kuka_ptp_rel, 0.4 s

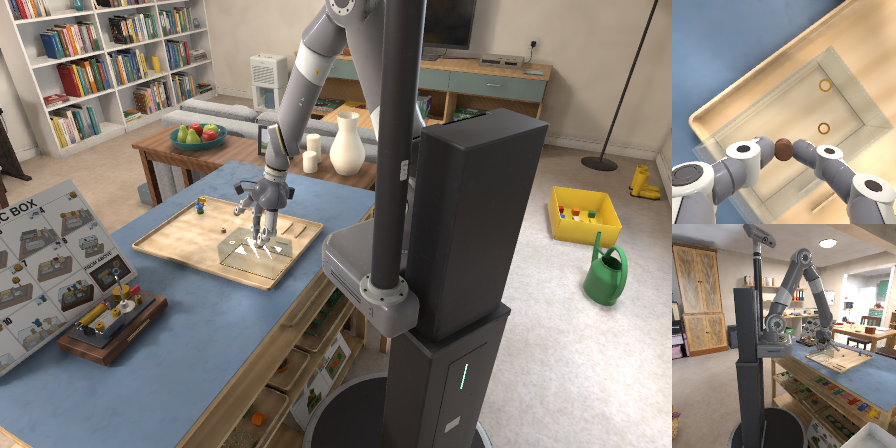R joints -15 18 5 136 35 28 -20, 415 215 894, 3 33 -94, 100 -10 0, 14, tips 0 -20 176, 30 121 160, 0 17 178, -30 124 157. Torso joints 746. Base. Camera -539 561 1566, 72 -45 -54, -53 -85 0

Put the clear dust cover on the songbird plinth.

PTP_REL {A1 -0.44, A2 -0.88, A3 -0.40, A4 0.02, A5 -1.02, A6 0.81, A7 0.84}
GRIP(0.0)
SET_thumb({thumb_x 0.0, thumb_y 8.8, thumb_z -4.3})
SET_index({index_x 0.0, index_y -10.1, index_z 8.4})
SET_middle({middle_x 0.0, middle_y -12.3, middle_z -7.7})
SET_ring({ring_x 0.0, ring_y -11.4, ring_z 8.5})
